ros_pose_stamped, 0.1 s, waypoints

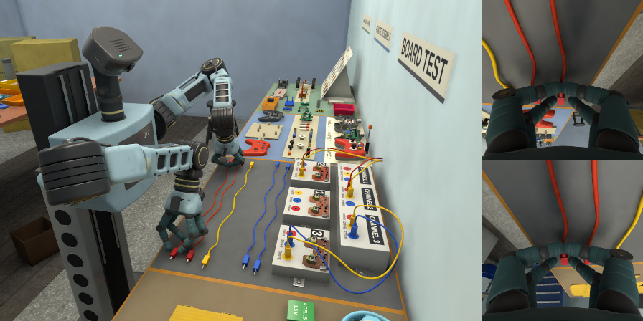R 314 -216 10, -6 -40 -91, 99 -15 0, 0, tips 19 -4 109, 19 8 109, -19 17 131, -19 -17 131. L 318 244 9, -4 41 -91, -100 -10 0, 0, tips 19 4 109, 19 -8 109, -19 -17 131, -19 17 131. Base. Camera 612 -814 539, -21 88 -43, 97 22 -1
right_pose: {position: {x: 0.3144, y: -0.2157, z: 0.0095}, orientation: {x: 0.741, y: 0.638, z: -0.157, w: 0.137}}
right_gripper: {position: 0.0000}
right_thumb: {thumb_x: 0.0186, thumb_y: -0.0042, thumb_z: 0.1093}
right_index: {index_x: 0.0186, index_y: 0.0082, index_z: 0.1091}
right_middle: {middle_x: -0.0186, middle_y: 0.0168, middle_z: 0.1308}
right_ring: {ring_x: -0.0186, ring_y: -0.0166, ring_z: 0.1309}
left_pose: {position: {x: 0.3181, y: 0.2444, z: 0.0090}, orientation: {x: -0.725, y: 0.656, z: 0.156, w: 0.139}}
left_gripper: {position: 0.0000}
left_thumb: {thumb_x: 0.0186, thumb_y: 0.0042, thumb_z: 0.1093}
left_index: {index_x: 0.0186, index_y: -0.0080, index_z: 0.1092}
left_middle: {middle_x: -0.0186, middle_y: -0.0168, middle_z: 0.1312}
left_ring: {ring_x: -0.0186, ring_y: 0.0168, ring_z: 0.1307}
base: {forward: 0.0000, left: 0.0000, turn_left: 0.000}

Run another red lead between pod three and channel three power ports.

right_pose: {position: {x: 0.3153, y: -0.2156, z: 0.0077}, orientation: {x: 0.740, y: 0.640, z: -0.155, w: 0.136}}
right_thumb: {thumb_x: 0.0186, thumb_y: -0.0031, thumb_z: 0.1076}
right_index: {index_x: 0.0186, index_y: 0.0061, index_z: 0.1073}
right_middle: {middle_x: -0.0186, middle_y: 0.0174, middle_z: 0.1308}
right_ring: {ring_x: -0.0186, ring_y: -0.0170, ring_z: 0.1306}
left_pose: {position: {x: 0.3191, y: 0.2444, z: 0.0072}, orientation: {x: -0.725, y: 0.656, z: 0.156, w: 0.138}}
left_gripper: {position: 0.0001}
left_thumb: {thumb_x: 0.0186, thumb_y: 0.0032, thumb_z: 0.1079}
left_index: {index_x: 0.0186, index_y: -0.0055, index_z: 0.1077}
left_middle: {middle_x: -0.0186, middle_y: -0.0167, middle_z: 0.1312}
left_ring: {ring_x: -0.0186, ring_y: 0.0181, ring_z: 0.1296}
base: {forward: 0.0000, left: -0.0008, turn_left: 0.000}
